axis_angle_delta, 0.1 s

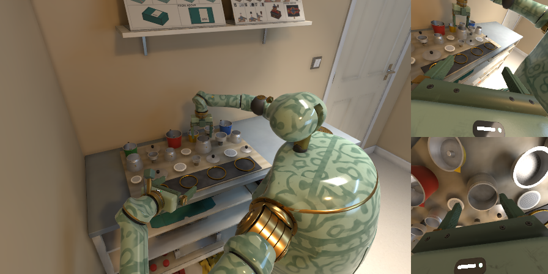R 639 -278 965, -1 0 -100, -74 -67 0, 86. L 401 181 1090, 16 -94 -32, -98 -17 2, 110. Base. Camera -4 592 1637, 49 -69 -53, -81 -58 0

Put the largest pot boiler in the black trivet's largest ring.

right position: -0.4 -0.7 -0.6; rotation: -0.52 -0.85 -0.08 0.6
left position: 0.0 0.0 0.0
